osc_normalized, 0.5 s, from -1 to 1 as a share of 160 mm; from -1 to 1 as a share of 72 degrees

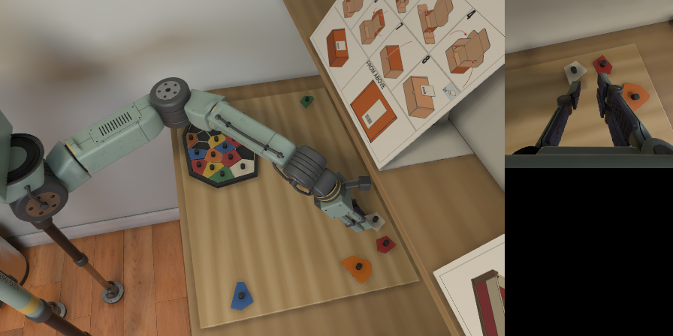R 923 -241 82, 58 -23 -78, -35 -94 1, 26. Base. Camera 542 -578 859, 19 58 -80, 95 -31 0

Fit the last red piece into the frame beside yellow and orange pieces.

[0.199, -0.274, -0.109, -0.002, -0.006, -0.019, 0.56, 0.000, 0.000, 0.000]
